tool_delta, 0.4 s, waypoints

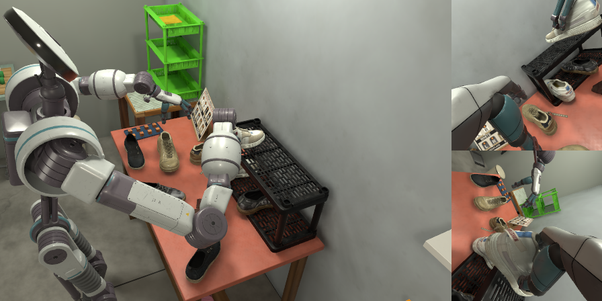R 106 997 1419, 55 80 26, -42 -1 91, 50, tips 22 28 153, 30 96 154, 6 100 154. L -180 1094 1686, 17 98 4, -96 17 -22, 110, tips 21 7 153, 30 -123 155, 5 -123 155. Base. Camera 1399, 4 61 79, 100 -7 0

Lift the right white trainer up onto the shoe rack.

R444499559500499500485t502533491i500476495m500491498 L500500500500500500500t500499500i500500500m500500500 B500500500
